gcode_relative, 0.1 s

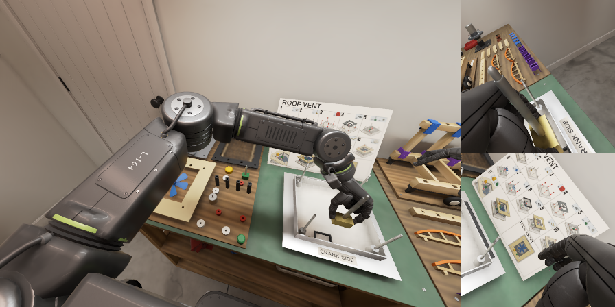R 518 -438 226, 0 0 -100, 90 44 0, 81, tips 13 -10 103, 18 89 104, 3 90 105, -11 90 102, -24 88 86. L 371 -207 166, -30 2 -95, 1 100 2, 22, tips 13 -16 104, 13 -63 105, 5 -38 53, -9 -36 47, -18 -35 43. Base. Camera 133 17 542, 71 19 -68, 26 -97 0

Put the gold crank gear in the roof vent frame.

T1 G91 G1 X0.3 Y0.4 Z0.0
T2 G91 G1 X0.3 Y0.6 Z-16.3 A0.0 B0.1 C0.2 S6.5
